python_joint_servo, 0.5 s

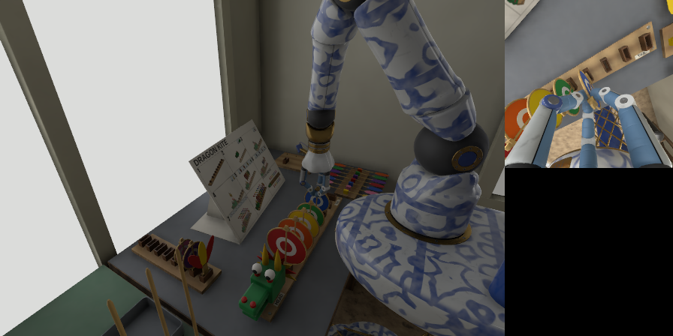R joints -30 31 -51 141 49 26 87, 337 -99 140, -1 -7 -100, -86 -50 4, 1, tips 0 -8 145, 10 5 147, -6 2 146. Torso joints 574. Base. Camera 114 580 592, 50 -73 -46, -84 -54 -4
arm.servo_j([-0.516, 0.540, -0.885, 2.456, 0.860, 0.452, 1.516])
arm.gripper.move(0.001)
arm.move_thumb(0.000, -0.008, 0.145)
arm.move_index(0.010, 0.005, 0.147)
arm.move_middle(-0.006, 0.002, 0.146)
torso.move(0.574)
base.move(0.000, 0.000, 0.000)

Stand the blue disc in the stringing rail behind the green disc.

arm.servo_j([-0.398, 0.582, -0.748, 2.459, 0.979, 0.378, 1.410])
arm.gripper.move(0.000)
arm.move_thumb(0.000, -0.002, 0.142)
arm.move_index(-0.001, -0.001, 0.140)
arm.move_middle(0.004, -0.002, 0.140)
